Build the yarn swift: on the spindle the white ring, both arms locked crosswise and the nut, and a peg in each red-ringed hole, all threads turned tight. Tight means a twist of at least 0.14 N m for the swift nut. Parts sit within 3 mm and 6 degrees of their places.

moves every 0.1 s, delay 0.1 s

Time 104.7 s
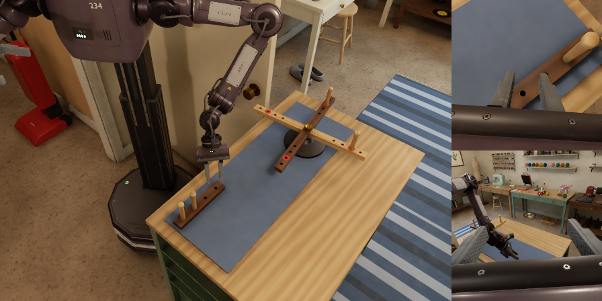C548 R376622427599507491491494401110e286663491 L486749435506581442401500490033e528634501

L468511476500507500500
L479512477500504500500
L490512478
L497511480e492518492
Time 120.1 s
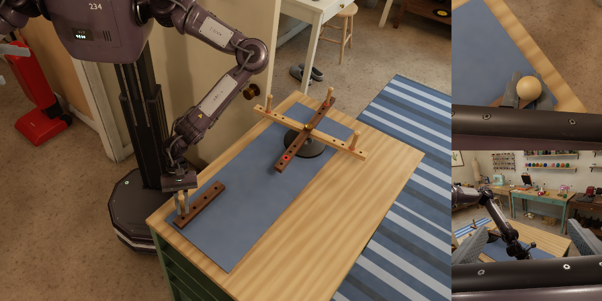C548 R376622427599507491491494401110e286663491 L464747407510581442402500483015e518648479

L533479517500483500500
L536485519500482499500
L536489520500482499500
L535492520501482500500
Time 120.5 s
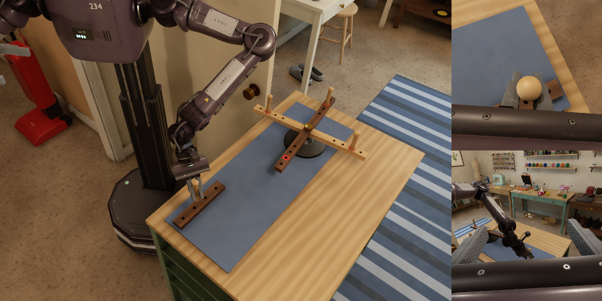C548 R376622427599507491491494401110e286663491 L478737414523581446408500460015e523641487

L533493519500482500500
L531495518500482500500
L531496518500482500500
L530496518500482500500
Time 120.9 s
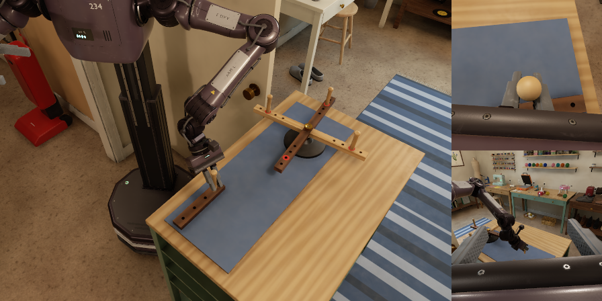C548 R376622427599507491491494401110e286663491 L493734422537581454422500437015e525637491

L530497519500482499500
L530498519500482499500
L530498518500481500500
L529498518500481500500
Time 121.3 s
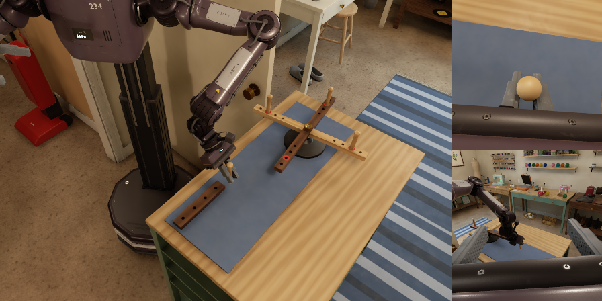C548 R376622427599507491491494401110e286663491 L507733429548581466442500418015e526636493

L530498519500482500500
L530499520500482500500
L530499521500482500500
L531500521501482500500
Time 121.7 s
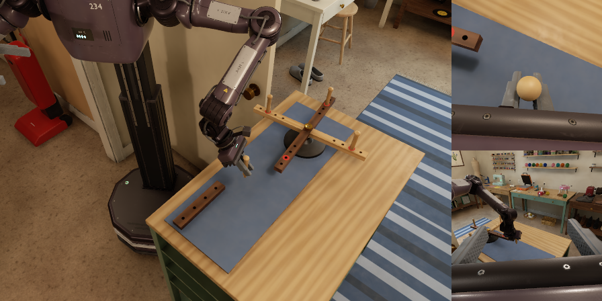C548 R376622427599507491491494401110e286663491 L520732437555581480467499406015e527634495

L532500522501482500500
L533501523500483500500
L534502523500483500500
L532503523500484500500
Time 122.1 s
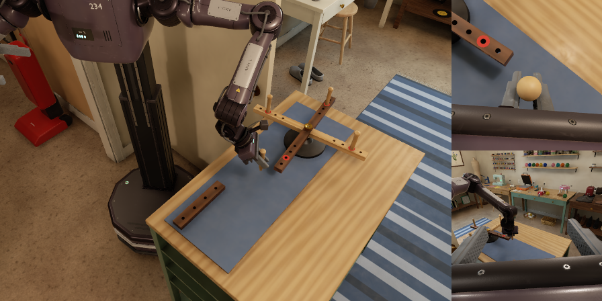C548 R376622427599507491491495401110e286663491 L534733446558581497494500400015e528631498

L528503522500487499500
L522504519500491499500
L515504514
L509503509500499500500
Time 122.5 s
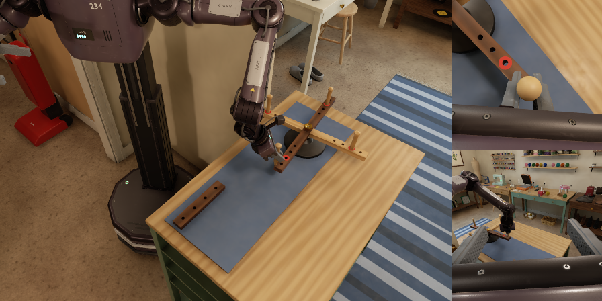C548 R376622427599507491491494401110e286663491 L547735455558581509514500401015e528629500

L503501505
L500500502
hold
hold
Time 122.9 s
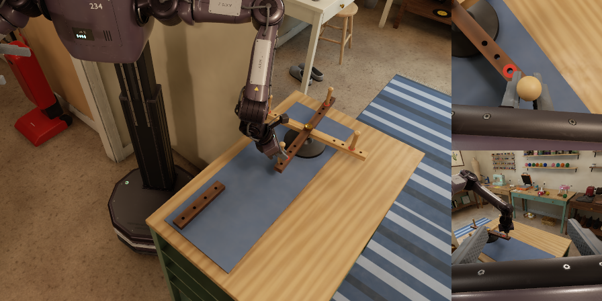C548 R376622427599507491491494401110e286663491 L550736457558581509515500401015e528628501

hold
hold
L498498501
hold
L498499501
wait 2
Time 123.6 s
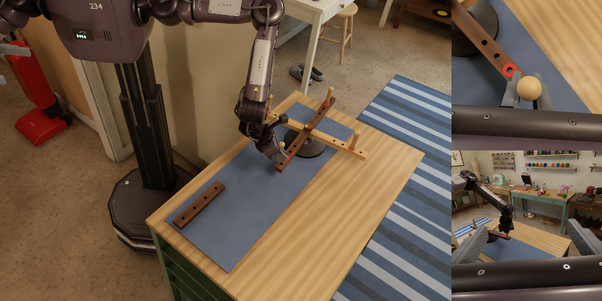C548 R376622427599507491491494401110e286663491 L549736457558581509515500401015e528628501

L504499506
L509500511
L511501515
L512501516
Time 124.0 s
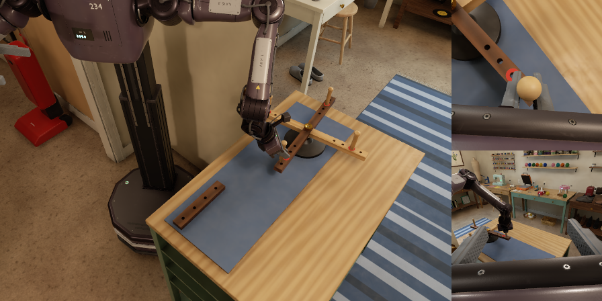C548 R376622427599507491491495401110e286663491 L552737460558581509515501401015e528626503

L511501515
L509502512
L505502508
L501503503
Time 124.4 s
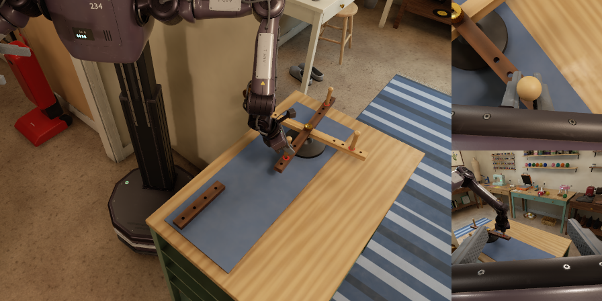C548 R376622427599507491491494401110e286663491 L557738465558581509515500401015e529623505

L500503501
L499503501
L498504501501500499500
L498505501502500498500
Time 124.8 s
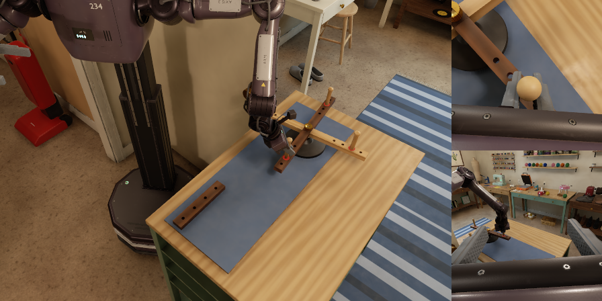C548 R376622427599507491491495401110e286663491 L557740465558581509515501401015e529623505

L498508500503500498500
L498509500503500498500
L499506500
hold
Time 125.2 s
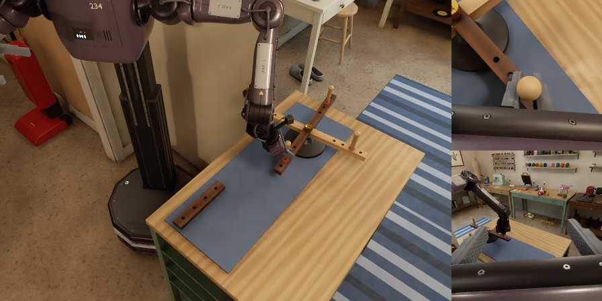C548 R376622427599507491491494401110e286663491 L557743465561578513515505401015e528628501

hold
hold
L499505501
L499509501500500500500
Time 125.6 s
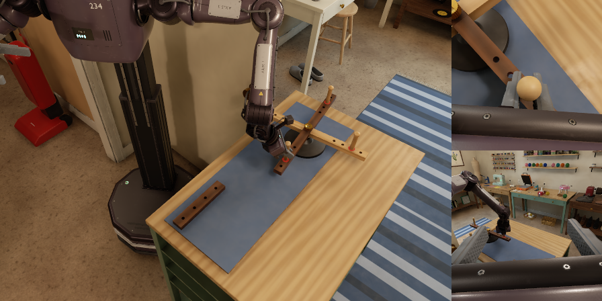C548 R376622427599507491491494401110e286663491 L557744465561578513515504401015e528629501

L499510501
L499510501
L499509500
L499507500
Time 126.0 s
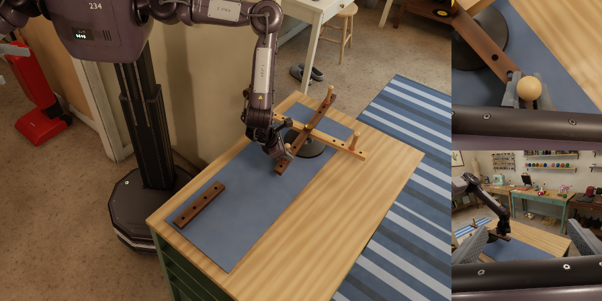C548 R376622427599507491491494401110e286663491 L557746465562578513515505401015e528631500

L499507501500500501500
hold
hold
hold
L499502500499500501500
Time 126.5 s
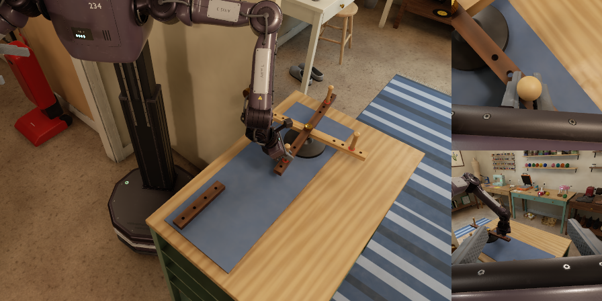C548 R376622427599507491491494401110e286663491 L557746465562578514515505401015e528631499

L499497500498500502518
L500494501496500503500
L500492501495500503500
L499493502
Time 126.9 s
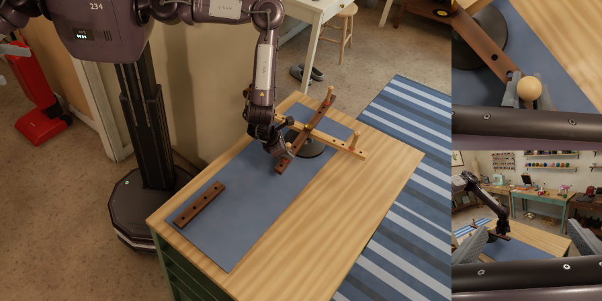C548 R377622427599507491491495401110e286663491 L557745465559580511515502401015e528629501

hold
L499498501
hold
hold
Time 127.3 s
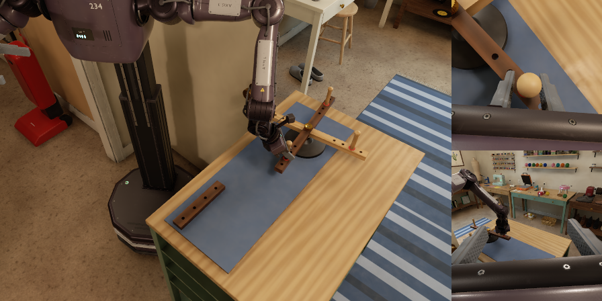C548 R376622427599507491491494401110e286663491 L557744465559580509515501401033e529626503

hold
hold
hold
L493495500
L486491499
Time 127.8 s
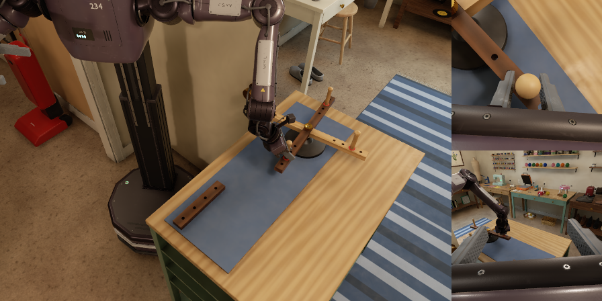C548 R376622427599507491491494401110e286663491 L557744465559580510515501401033e529626503

L478485498
L474478497499500500500
L475474497
L480474498
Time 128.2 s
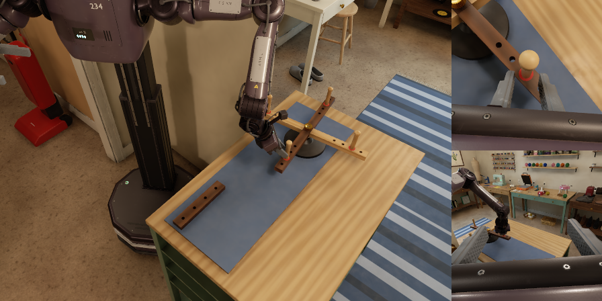C548 R376622427599507491491495401110e286663491 L547736464558581509515500401033e529624504

L486478499
L491484500
L495492500
hold
